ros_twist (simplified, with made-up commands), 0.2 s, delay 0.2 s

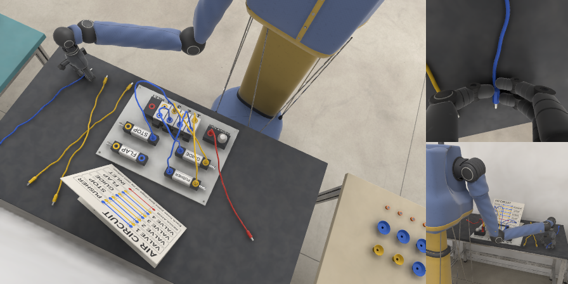R 603 -702 2, 0 0 -100, -16 -99 0, 4, tips 0 -16 158, 15 6 160, -15 14 160. Base. Camera 951 110 1251, -32 -10 -94, -56 82 10

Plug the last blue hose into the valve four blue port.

twist: {linear: {x: -0.002, y: 0.005, z: 0.025}, angular: {x: 0.00, y: 0.00, z: 0.00}}
gripper: {position: 0.000}
thumb: {thumb_x: 0.000, thumb_y: 0.000, thumb_z: 0.000}
index: {index_x: 0.000, index_y: 0.000, index_z: 0.000}
middle: {middle_x: 0.000, middle_y: 0.000, middle_z: 0.000}
cmd_vel: {linear: {x: 0.000, y: 0.000}, angular: {z: 0.00}}
